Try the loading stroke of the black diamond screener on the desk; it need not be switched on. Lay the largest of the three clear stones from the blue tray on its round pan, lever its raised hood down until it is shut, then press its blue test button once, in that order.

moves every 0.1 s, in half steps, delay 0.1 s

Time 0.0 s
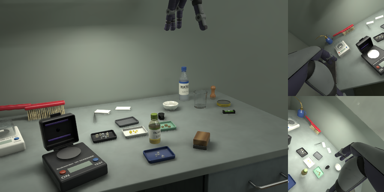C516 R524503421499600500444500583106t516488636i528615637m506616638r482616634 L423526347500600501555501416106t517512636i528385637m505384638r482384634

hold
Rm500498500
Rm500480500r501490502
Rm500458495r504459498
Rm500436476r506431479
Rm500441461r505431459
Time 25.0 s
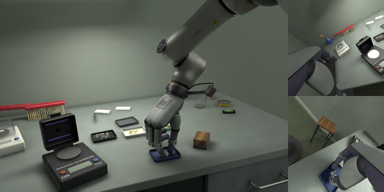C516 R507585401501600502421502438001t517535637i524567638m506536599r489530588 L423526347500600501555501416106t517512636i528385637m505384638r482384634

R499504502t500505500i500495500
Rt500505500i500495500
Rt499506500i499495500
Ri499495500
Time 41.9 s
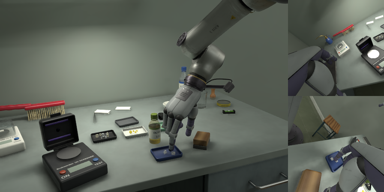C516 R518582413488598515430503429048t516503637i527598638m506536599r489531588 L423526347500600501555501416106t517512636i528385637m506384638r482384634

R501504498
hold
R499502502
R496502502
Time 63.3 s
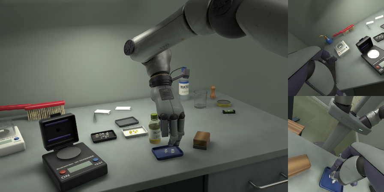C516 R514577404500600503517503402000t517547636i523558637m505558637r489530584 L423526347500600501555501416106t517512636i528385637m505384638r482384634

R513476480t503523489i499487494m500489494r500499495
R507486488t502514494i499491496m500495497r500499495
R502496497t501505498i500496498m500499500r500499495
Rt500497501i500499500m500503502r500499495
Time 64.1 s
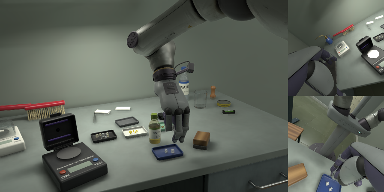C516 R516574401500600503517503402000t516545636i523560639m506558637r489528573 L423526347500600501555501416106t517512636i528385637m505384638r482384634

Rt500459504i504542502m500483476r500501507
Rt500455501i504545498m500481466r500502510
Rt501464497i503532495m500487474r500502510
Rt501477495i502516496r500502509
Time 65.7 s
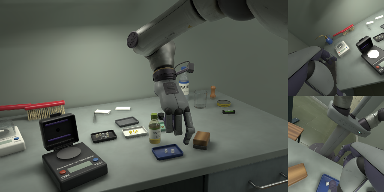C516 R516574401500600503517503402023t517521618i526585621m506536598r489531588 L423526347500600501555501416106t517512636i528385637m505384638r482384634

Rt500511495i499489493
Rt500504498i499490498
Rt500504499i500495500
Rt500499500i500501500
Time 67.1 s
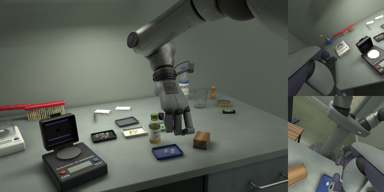C516 R516574401500600503517503402006t517531613i525571614m505537598r489531588 L423526347500600501555501416106t517512636i528385637m505384638r482384634

Rt501497506i500505509
Rt504487517i501518520
Rt499472523i502533523
Rt499464517i503537514
Rt496472507i502525504
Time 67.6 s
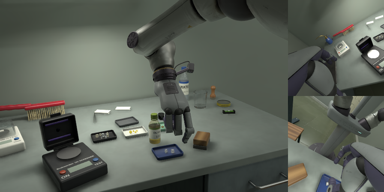C516 R516574401500600503517503402027t520519629i526588634m506536599r489531588 L423526347500600501555501416106t517512636i528385637m506384638r482384634

Rt500484500
Rt499493499i500503499
Rt500496499
Rt500504500i500499500
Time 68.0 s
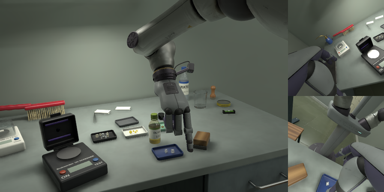C516 R516574401500600503517503402069t517490636i528613638m506536599r489531588 L423526347500600501555501416106t517512636i528385637m506384638r482384634

R500500500502502501500t500511501i499493501
Rt500515501i499487501
R500502500500502500500t500513500i499488500
R497504500t500511500i499490500
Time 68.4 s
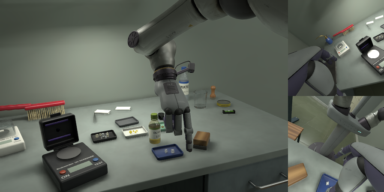C516 R516574401499600504516504401057t517499637i528607639m506536599r489531588 L423526347500600501555501416106t517512636i528385637m505384638r482384634

R497504500500504500500t500512500i499490500
R498504503500504500500t500514500i499489500
R498504503500504500500t500512500i499490500
R496506502500506500500t500510500i499490500
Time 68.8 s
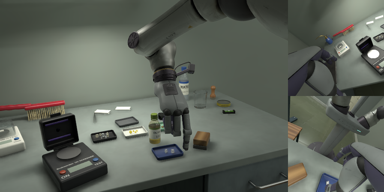C516 R515575401500600503514503401031t517516637i526591639m505536599r489531588 L423526347500600501555501416106t517512636i528385637m505384638r482384634

R498506503500506500500t500508500i499488500
R498506503500506500500t500508500i499487500
R496506502500506500500t500509500i499486500
R496508502500506500500t500510500i499486500
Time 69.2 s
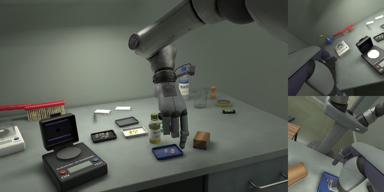C516 R515576402500600503509503400014t517526637i525577639m506536599r489531588 L423526347500600501555501416106t517512636i528385637m506384638r482384634

R496508502499506502500t500511500i500493500
R495506504499506502500t500504499i500494499
R495506504500506500500t500504499
R496508502500506500500i500493498m500500499
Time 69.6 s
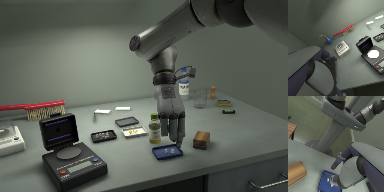C516 R514578402499600503505503400000t517536637i524567639m505536599r489531588 L423526347500600501555501416106t517512636i528385637m506384638r482384634

R495508504500508500500t500499500i500499500m500500499
R495508504500508500500t499500500i500499500m500499500
R495508504500508500500t500507498i499494498m500499498r500499498
R496510505500508500500t499502500i500501500m500500501r500500501
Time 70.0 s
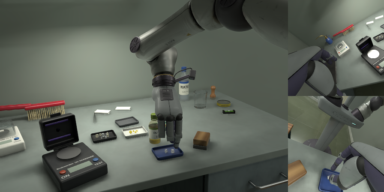C516 R513579403500600503500503400000t517536636i523563638m505536598r489531588 L423526347500600501555501416106t517512636i528385637m505384638r482384634

R496510505500508500500t500502500i500498500m500500499r500500499
R495508504500508500500m500498496r500499496
R496504502t499499501i500503501m500500501r500500501
Rt499501501m500500501
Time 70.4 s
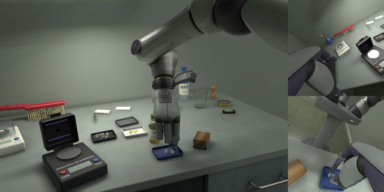C516 R512581404500600503494503400000t517538636i523560637m506536597r489530586 L423526347500600501555501416106t517512636i528385637m506384638r482384634

Rr500501503
Ri500501500
R500502500t500502499
R500506500
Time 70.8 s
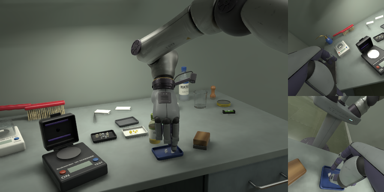C516 R512581404500600503493503400000t517537638i524564638m506537598r489531588 L423526347500600501555501416106t517512636i528385637m505384638r482384634

R500510500
R500512500
R500512500
R500510500
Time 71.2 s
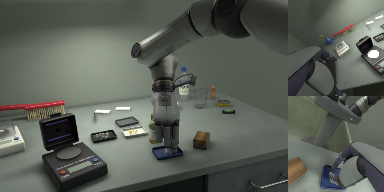C516 R512584404500600503493503400000t517538637i524564638m505537598r489531588 L423526347500600501555501416106t517512636i528385637m506384638r482384634

R500506500
hold
hold
R500502500500506500500
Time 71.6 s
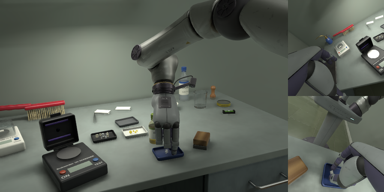C516 R512585404500600503493503400000t517538637i524564638m505537598r489531588 L423526347500600501555501416106t517512636i528385637m505384638r482384634

R502502501500512500500
hold
hold
hold
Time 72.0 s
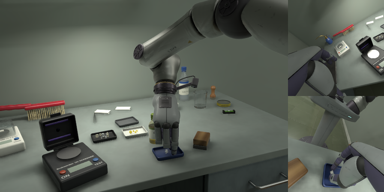C516 R512585404500600503488503401000t517538637i524564638m506537598r489531588 L423526347500600501555501416106t517512636i528385637m506384638r482384634

hold
R501502498503500500500
R501502498507500501500
R501502498
R500502500503500500500i500501501
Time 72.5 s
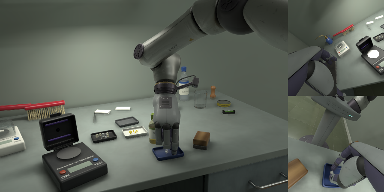C516 R512585404500600506488506401000t517538637i523563638m505537598r489531588 L423526347500600501555501416106t517512636i528385637m506384638r482384634

R500502500
hold
hold
R500504500494500501500i500502500
R500504503492500501500
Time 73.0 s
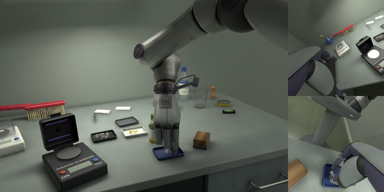C516 R512585404500600506488506401000t517538637i523563638m506537598r489531588 L423526347500600501555501416106t517512636i528385637m505384638r482384634

R500504503493500502500
hold
Ri500502501
Rt499501500
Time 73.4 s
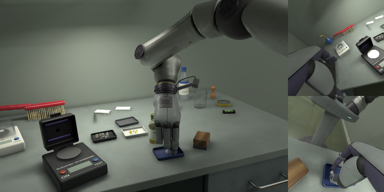C516 R512585404499600502488501401000t517538637i523563638m505537598r489531588 L423526347500600501555501416106t517512636i528385637m505384638r482384634

hold
Rt499502500i500500501
Rt499506500i499495500
Ri499494500
Rt499507499i499493499
R500504500t500504499i500497499
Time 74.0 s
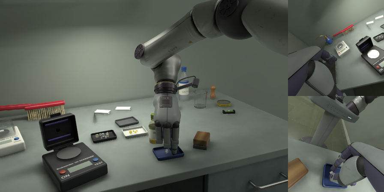C516 R512585404499600502488501401000t517539638i523560639m505537599r489531588 L423526347500600501555501416106t517512636i528385637m506384638r482384634

Rm500499498r500499498
Rm500498497
Rt499504499r500499498
hold
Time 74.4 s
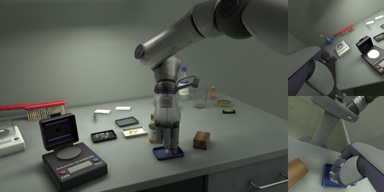C516 R512585404499600502488502401000t517539638i523560639m506537598r489530586 L423526347500600501555501416106t517512636i528385637m506384638r482384634

hold
R500502500
R500500500
R500498500
R500496500
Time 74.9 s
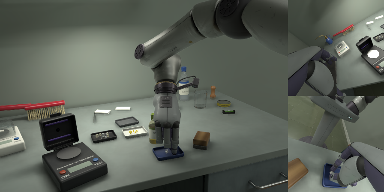C516 R512585404499600502488502401000t517539638i523560639m506536597r489530586 L423526347500600501555501416106t517512636i528385637m506384638r482384634

R500494500
R500492500
hold
hold
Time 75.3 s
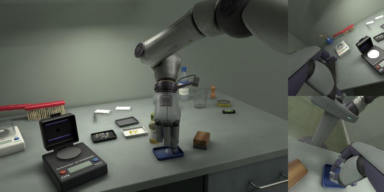C516 R512583404499600502488501401000t517539638i523560639m506536597r489530586 L423526347500600501555501416106t517512636i528385637m505384638r482384634

hold
R496484499
R487468497
R466458494500508500500
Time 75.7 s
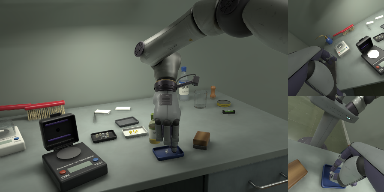C516 R512582404499600501488501401000t517539638i523560639m506536597r489530586 L423526348500600501555501416106t517512636i528385637m506384638r482384634

R446458491502516501500
R426470488504524505500
R409486483502530507500
R403494481501534508500
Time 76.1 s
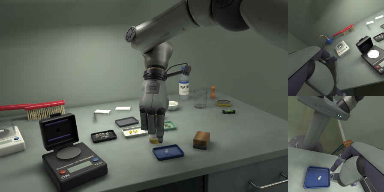C516 R501574402498600503477502403000t517539638i523560639m506536597r489530586 L423526347500600501555501416106t517512636i528385637m506384638r482384634

R401494481503536510500
R401492481504536508500
R401492481504534508500
R402494482505534509500
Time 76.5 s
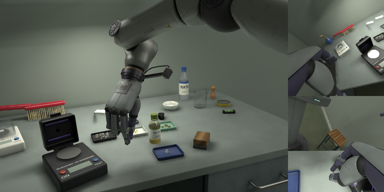C516 R476572397494600506450502413000t517539638i523560639m506536597r489530586 L423526347500600501555501416106t517512636i528385637m505384638r482384634

R402494482504534511500
R404494484503534510500
R405496485503536510500
R425504492505536509500
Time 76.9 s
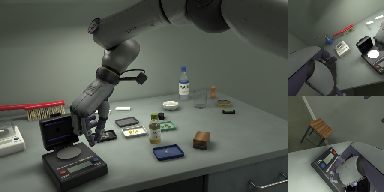C516 R458570394490599510432500427000t517539638i523560639m506536597r489530586 L423526347500600501555501416106t517512636i528385637m505384638r482384634

R444514500505534509500
R468522505504526508500
R488526509502516504500
R498524506502508501500
